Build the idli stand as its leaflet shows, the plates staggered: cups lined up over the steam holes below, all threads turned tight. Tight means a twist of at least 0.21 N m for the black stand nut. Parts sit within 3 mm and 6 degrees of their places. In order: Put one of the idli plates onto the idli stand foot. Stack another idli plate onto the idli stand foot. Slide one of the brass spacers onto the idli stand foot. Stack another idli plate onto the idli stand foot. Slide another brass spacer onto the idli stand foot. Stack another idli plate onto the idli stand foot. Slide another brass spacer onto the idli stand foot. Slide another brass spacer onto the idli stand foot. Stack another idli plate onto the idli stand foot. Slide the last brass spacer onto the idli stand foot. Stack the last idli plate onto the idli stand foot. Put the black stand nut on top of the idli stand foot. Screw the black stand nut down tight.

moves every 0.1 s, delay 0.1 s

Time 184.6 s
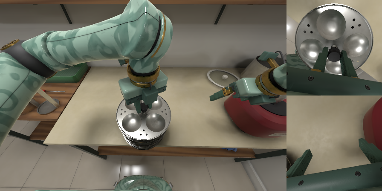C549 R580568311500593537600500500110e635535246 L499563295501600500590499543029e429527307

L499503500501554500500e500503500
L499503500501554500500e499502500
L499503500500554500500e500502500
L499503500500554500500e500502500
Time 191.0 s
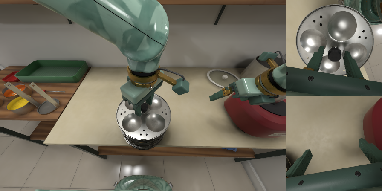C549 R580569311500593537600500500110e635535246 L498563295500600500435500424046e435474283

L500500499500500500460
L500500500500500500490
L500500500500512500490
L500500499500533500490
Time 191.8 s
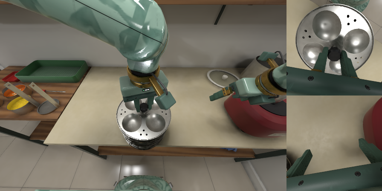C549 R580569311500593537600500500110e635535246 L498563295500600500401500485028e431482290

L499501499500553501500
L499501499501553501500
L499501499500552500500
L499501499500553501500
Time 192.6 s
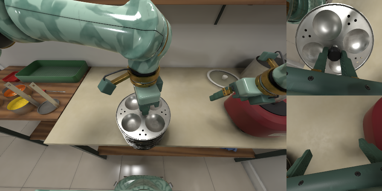C549 R580569311500593537600500500110e635535246 L498563295500600500476500597028e426503302

L499501501501553500500e500530509
L499501501501553500500
L499501501501552500500
L499501501501553500500
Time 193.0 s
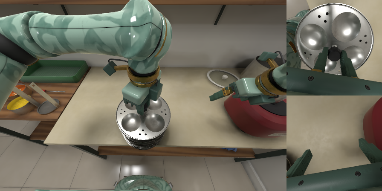C549 R580569311500593537600500500110e635535246 L498563295500600500560500580028e427515305

L500501501501554500500e504528505
L500501501501553500500
L500501501501553500500
L500501501501553500500e504517501
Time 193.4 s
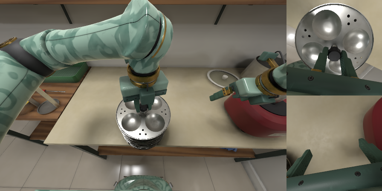C549 R580569311500593537600500500110e635535246 L498563295500600500599500514028e429525307

L501501500500553500500e502510501
L501501500500553499500e500503500
L501501500500553499500e499501500
L501501500500554500500e500501500
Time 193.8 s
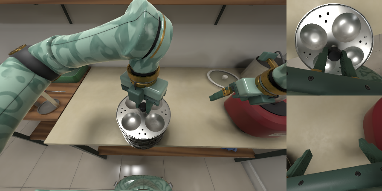C549 R581569311500593537600500500110e635535246 L498563296500600500580500440028e430529308

L501501500500553500500e500502500
L502501499500553499500e500502500
L502501499500553499500e500502500
L501501499500553499500e501503500
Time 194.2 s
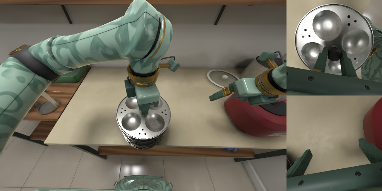C549 R581569311500593537600500500110e635535246 L498564296500600500514500401028e430529308

L501501499500553500500e501503500
L500501498501554500500
L500501498501554500500
L500500498500553500500
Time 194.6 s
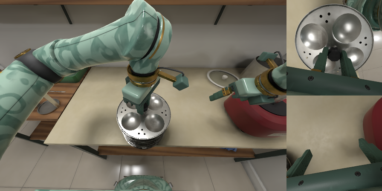C549 R580569311500593537600500500110e635535246 L498564296500600500439500421028e430531308

L500500498500541500500
L500500498500520500500
L500500498
hold
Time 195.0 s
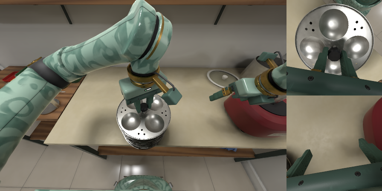C549 R580569311500593537600500500110e635535246 L498564296500600500410500457028e433536308

hold
L500500498500500500514
hold
hold
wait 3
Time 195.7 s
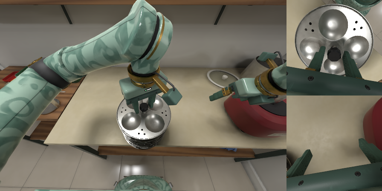C549 R580569311500593537600500500110e635535246 L499564296500600500409500457042e433536308

L500500499500488500500
L500499499500467500500
L500499500500452500500
L499499500500447499500
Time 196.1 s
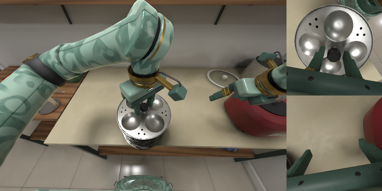C549 R580569311500593537600500500110e635535246 L499564296500600500427500431042e432534308

L500499500500448499500e492480499
L500499500500448500500
L500499500499448500500
L500499500500447499500
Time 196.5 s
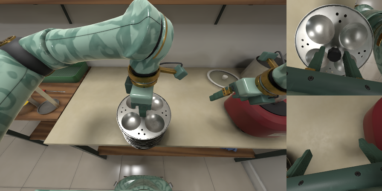C549 R580569311500593537600500500110e635535246 L499564296500600500498500400042e429524307

L500499499500448499500
L500499499500448500500
L500499500499447500500e497477494
L500499500500447500500
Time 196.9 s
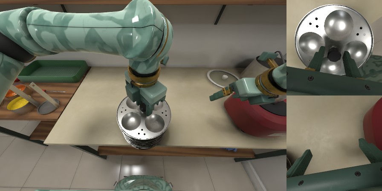C549 R581569311500593537600500500110e635535246 L499564296500600500561500421042e427513305

L499499500500447500500
L500499499500447500500
L500500499500448499500
L500500499500448499500
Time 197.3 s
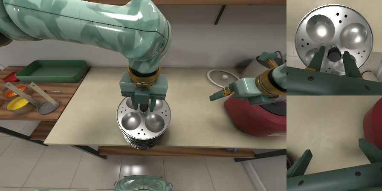C549 R580569311500593537600500500110e635535246 L499564296500600500600500498042e427502301

L499499500500448500500
L500499499499448500500
L500499499499448500500
L500499500500447500500
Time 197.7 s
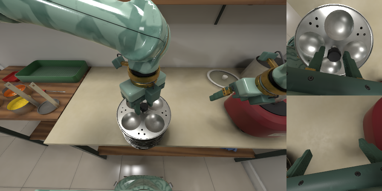C549 R580569311500593537600500500110e635535246 L499564296500600500572500570042e428492297

L500499500500448500500
L500499499500447499500e509474481
L499500499500447500500e508480485
L499499499499448500500e504493494
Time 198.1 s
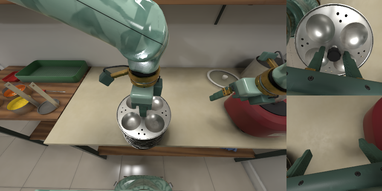C549 R580569311500593537600500500110e635535246 L499564296500600500511500599042e432481289

L500499500499447499500e500499499
L500500500500447499500e500500500
L500500499500447500500e500500500
L500500499499447500500e499500500
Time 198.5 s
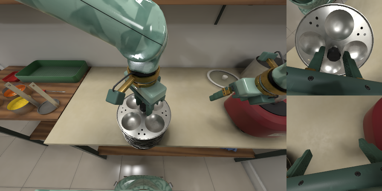C549 R580569311500593537600500500110e635535246 L498564296501600500430500572042e433479288

L500499500499447500500e500500500
L499499500500447500500e500500500
L500500499500447500500e500500500
L500500499500447499500e500500500
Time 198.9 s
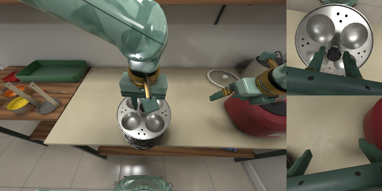C549 R580569311500593537600500500110e635535246 L498564296500600500400500501042e433479288

L500500499500447500500e503494495
L499500499500447500500
L500499500500459499500
L500499500500480499500
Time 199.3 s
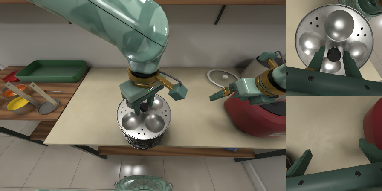C549 R580569311500593537600500500110e635535246 L498564296500600500428500431042e435476285

hold
hold
hold
L500499499500500500460
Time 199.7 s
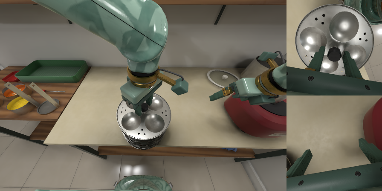C549 R580569311500593537600500500110e635535246 L498564296500600500435501424042e436474283

L500499499500500500460
L500499500500500500468
hold
L500500499500512500500
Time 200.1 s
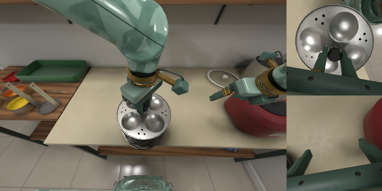C549 R580569311500593537600500500110e635535246 L498564296500600500435500424029e436474283

L500500499500533500500
L500501499500548500500
L500501499500553500500
L500501499500553500500
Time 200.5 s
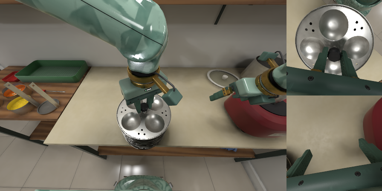C549 R580569311500593537600500500110e635535246 L498564296500600500406500466029e433479288

L500501499500553500500
L500501499500553500500
L500501499500553500500
L500501499500553500500
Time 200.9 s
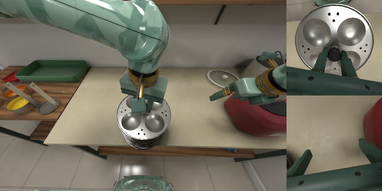C549 R580569311500593537600500500110e635535246 L498564296500600500409500542029e429490295

L500501499500553500500
L500501499500554500500
L500501499500553500500
L500501499500554500500
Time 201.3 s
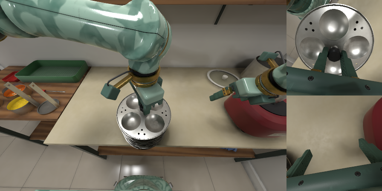C549 R580569311500593537600500500110e635535246 L499564296500600500466500594029e427500301

L500501499500554500500
L500501499501554500500
L500501499501553500500e501529508
L500501499500553500500
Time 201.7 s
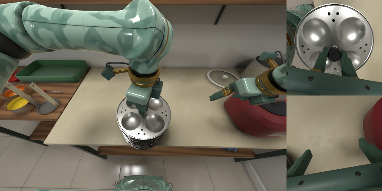C549 R580569311500593537600500500110e635535246 L499564296500600500543500590029e427510304

L500501499500553500500
L500501499500554500500
L500501499500554500500e505528504
L500501499500553500500
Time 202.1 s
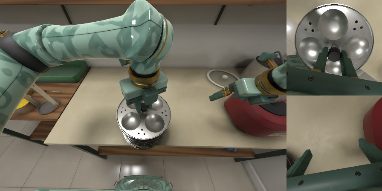C549 R580569311500593537600500500110e635535246 L499564296500600500591500542029e428521307

L500501500500553499500e504520502
L500501500500554499500e502511501
L500501500500554500500e501505500
L500501499500553500500e500502500
